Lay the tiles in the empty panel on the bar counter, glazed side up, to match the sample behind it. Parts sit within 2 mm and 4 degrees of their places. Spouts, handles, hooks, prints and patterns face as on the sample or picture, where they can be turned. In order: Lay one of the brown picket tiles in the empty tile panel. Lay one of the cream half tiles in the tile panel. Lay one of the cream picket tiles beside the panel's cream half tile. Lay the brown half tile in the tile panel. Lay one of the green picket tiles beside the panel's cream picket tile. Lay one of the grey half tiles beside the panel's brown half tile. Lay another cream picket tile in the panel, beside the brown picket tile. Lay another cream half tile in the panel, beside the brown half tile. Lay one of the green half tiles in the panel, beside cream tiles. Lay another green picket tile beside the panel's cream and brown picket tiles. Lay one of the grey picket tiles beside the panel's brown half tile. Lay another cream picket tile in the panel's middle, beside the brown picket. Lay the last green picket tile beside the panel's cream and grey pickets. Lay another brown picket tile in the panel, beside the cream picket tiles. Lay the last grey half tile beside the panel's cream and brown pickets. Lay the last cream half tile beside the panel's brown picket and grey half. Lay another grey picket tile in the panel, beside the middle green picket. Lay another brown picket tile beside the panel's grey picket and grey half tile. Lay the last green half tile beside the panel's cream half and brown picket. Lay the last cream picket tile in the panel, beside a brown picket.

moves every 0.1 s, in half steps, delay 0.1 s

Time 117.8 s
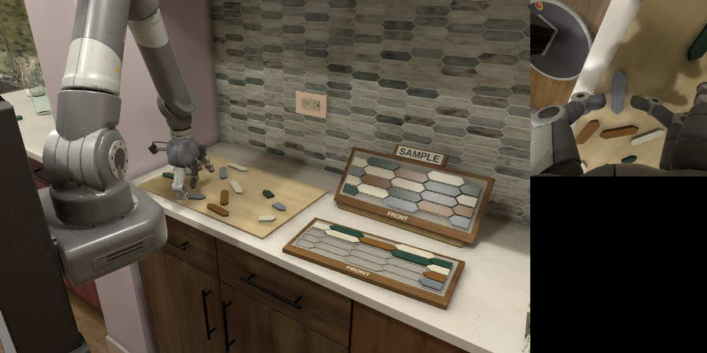C525 R437646543501600505519495598037t500468658i530625657m500529660r470624657e424493489

R505518503500502500500
R503518502t500505500m500495500
R502510501t500503500m500495500
Rt500503500m500495500
Rt500503500m500495500
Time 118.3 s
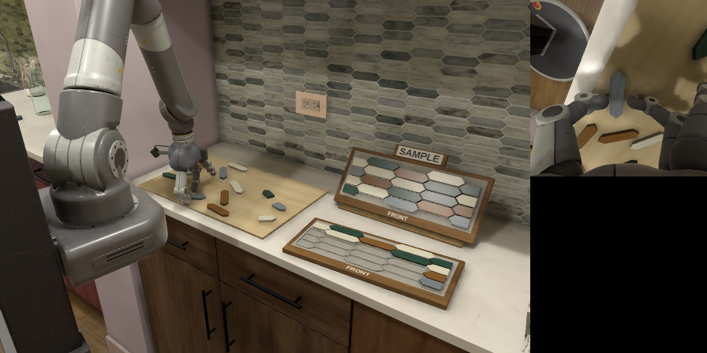C525 R438649543501600505520495598026t500473658i530625657m500523660r470624657e424495492

Rt500504500m500495500
Rt500504500m500495500
Rt500504500m500495500
Rt500504500m500494500
Rt500501499i500498502m500497498r500499501
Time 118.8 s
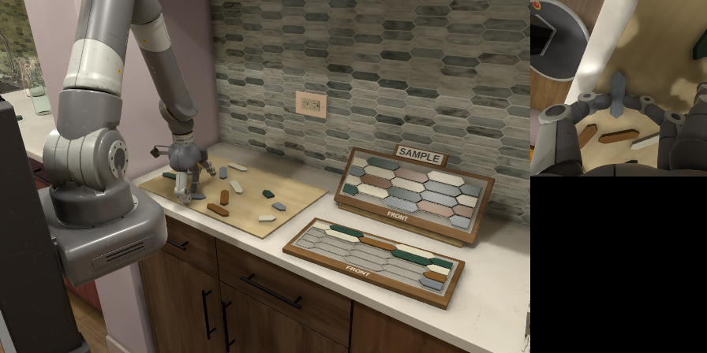C525 R438649543501600505520495598016t500477659i530625657m500517661r470624657e424495492

Rt500501498i500493505m500496497r500494505
R500500500i500493506r500493506
R501494498i500492506r500493506
R502486497i500494505m500497498r500494505
R510482492i500494504r500496503
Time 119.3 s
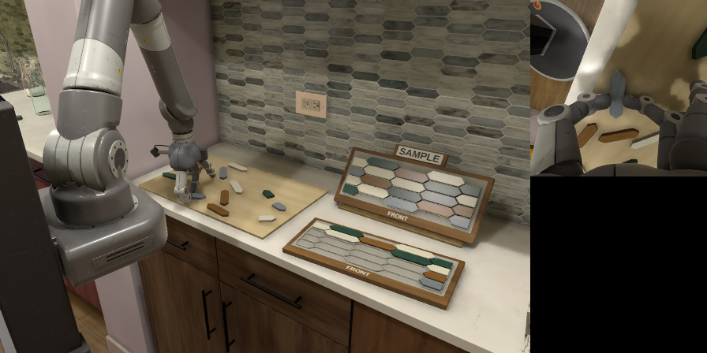C525 R438648543501600505520495598016t500476658i530616664m500516660r470617663e424494492

R527476482500502500500i500496503r500499501e502484475
R545474470500504500500
R563476456503506499500
R584480443503508499500i500499501r500501499
R598486433500508500500
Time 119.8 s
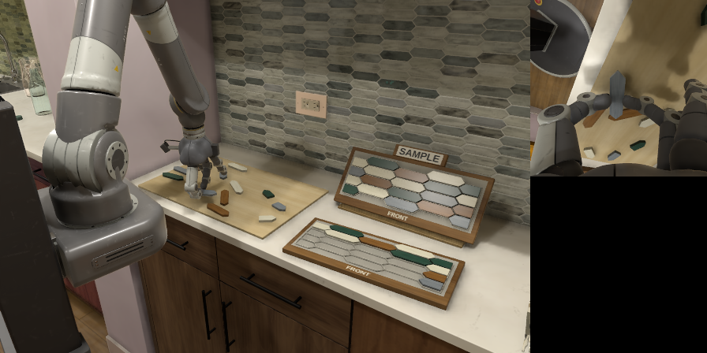C525 R450642535501600506523493597016t500476658i530612667m500516660r470616665e427490484

R603492430500508500500
R606496429500510500500
R607498427501510498500
R607500427501510498500
R607500427501510498500
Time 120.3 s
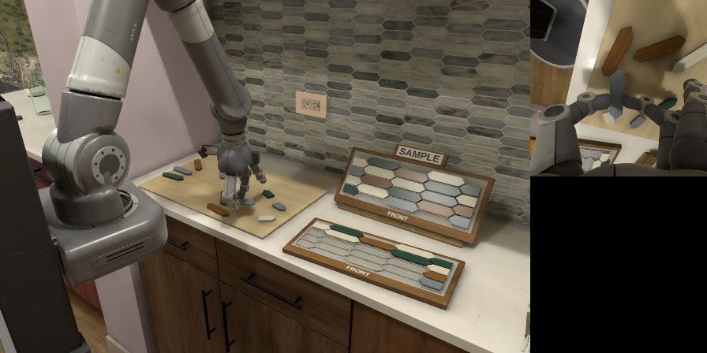C525 R479641515502600507532492595016t500476658i530611668m500516660r470613667e441487473

R606500429501510498500
R604500428501508498500
R605500426499508497500
R605500426499510497500
R604500428500510500500e548520479
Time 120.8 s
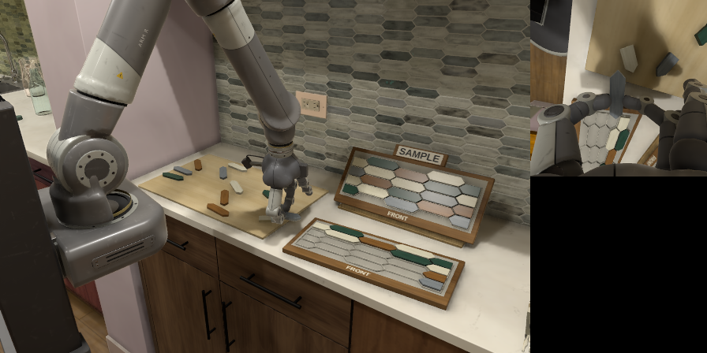C525 R509641494503600508540491591016t500476658i530611668m500516660r470613667e455490464

R606500429501510498500
R606500429501510498500
R604500428501510498500
R604500428501508498500
R604500428501508498500
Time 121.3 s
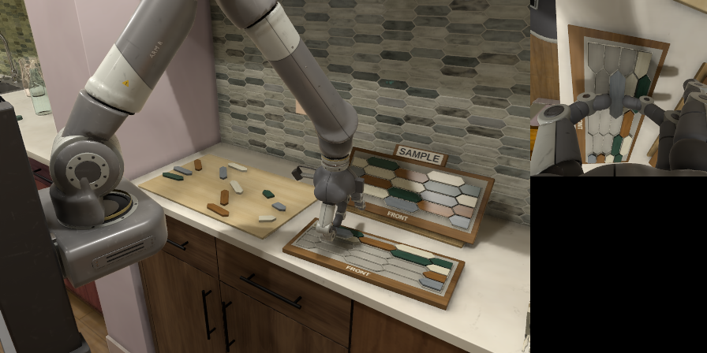C525 R538641474504599509548490587016t500476658i530611668m500516660r470613667e470496456

R604500428502510497500
R603500430502510497500
R592502439499508497500
R575504449499506497500
R552510465
